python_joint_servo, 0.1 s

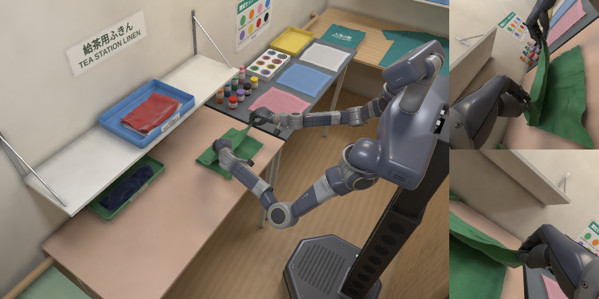R joints 39 39 -82 82 -27 -38 73, 654 -114 122, 60 6 -80, 80 2 60, 0, tips 15 40 124, 20 52 126, 4 49 126, -13 47 122, -28 49 109. L joints 37 48 -61 64 83 -41 -70, 663 134 114, 45 -16 -88, -44 82 -38, 0, tips 15 -40 126, 24 -53 126, 4 -54 126, -13 -46 121, -27 -49 109. Torso joints 670. Base. Camera 32 1039 1279, 39 -57 -72, -83 -56 0
right.servo_j([0.685, 0.689, -1.434, 1.429, -0.463, -0.669, 1.279])
right.gripper.move(0.000)
right.move_thumb(0.015, 0.040, 0.124)
right.move_index(0.020, 0.052, 0.126)
right.move_middle(0.004, 0.049, 0.126)
right.move_ring(-0.013, 0.047, 0.122)
right.move_little(-0.028, 0.049, 0.109)
left.servo_j([0.653, 0.835, -1.068, 1.110, 1.452, -0.721, -1.222])
left.gripper.move(0.000)
left.move_thumb(0.015, -0.040, 0.126)
left.move_index(0.024, -0.053, 0.126)
left.move_middle(0.004, -0.054, 0.126)
left.move_ring(-0.013, -0.046, 0.121)
left.move_little(-0.027, -0.049, 0.109)
torso.move(0.670)
base.move(0.000, 0.000, 0.000)

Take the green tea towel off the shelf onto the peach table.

right.servo_j([0.719, 0.643, -1.460, 1.440, -0.496, -0.664, 1.280])
right.move_thumb(0.019, 0.069, 0.111)
right.move_index(0.020, 0.033, 0.118)
right.move_middle(0.005, 0.040, 0.121)
right.move_ring(-0.013, 0.048, 0.122)
left.servo_j([0.670, 0.832, -1.105, 1.114, 1.441, -0.738, -1.195])
left.move_thumb(0.019, -0.073, 0.110)
left.move_index(0.020, -0.036, 0.118)
left.move_middle(0.005, -0.043, 0.122)
torso.move(0.671)
